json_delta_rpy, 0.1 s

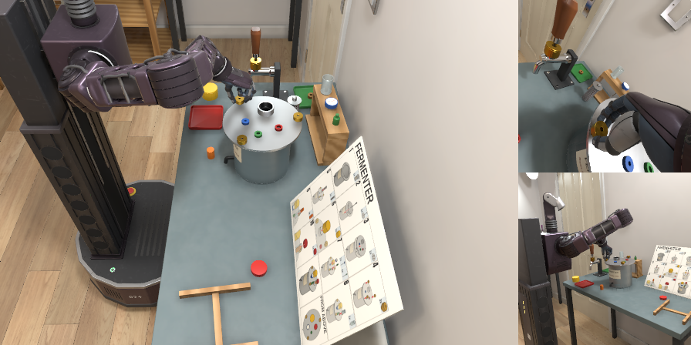R 420 -28 945, -1 -1 -100, 96 30 -1, 19, tips 11 23 104, 20 55 105, 5 54 105, -8 34 52, -17 33 47. Base. Camera 454 -961 1722, 2 65 -76, 100 -1 1

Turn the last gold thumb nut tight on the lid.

{"arm": {"position": {"x": 0.1, "y": -0.1, "z": -0.4}, "rotation": {"roll": -0.1, "pitch": 0.0, "yaw": -10.2}, "grip": 0.05, "thumb": {"thumb_x": 0.0, "thumb_y": 0.9, "thumb_z": -0.5}, "middle": {"middle_x": 0.3, "middle_y": -0.2, "middle_z": -0.9}, "little": {"little_x": -0.3, "little_y": 0.0, "little_z": -1.1}}}
